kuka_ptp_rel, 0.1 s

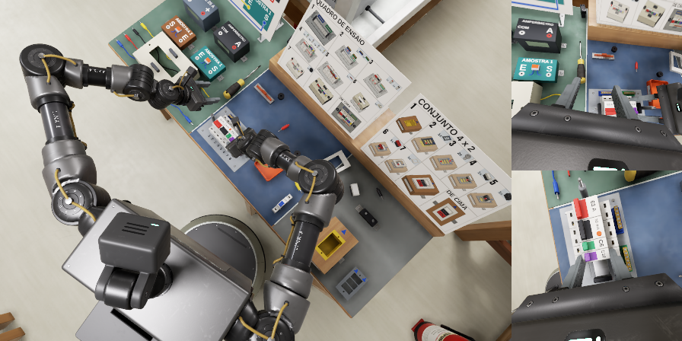R joints 83 -7 -122 80 -28 -8 -79, 496 149 932, 13 48 -87, 97 -26 0, 44. L joints 90 60 -116 119 -23 -31 -76, 565 286 1059, 64 -30 -71, -43 -90 0, 58. Torso joints 882. Base. Camera 218 -131 2184, 17 12 -98, 55 -83 0

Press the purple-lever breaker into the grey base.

R: PTP_REL {A1 0.02, A2 -0.03, A3 0.00, A4 -0.23, A5 -0.06, A6 0.49, A7 -0.17}
R: GRIP(58.2)
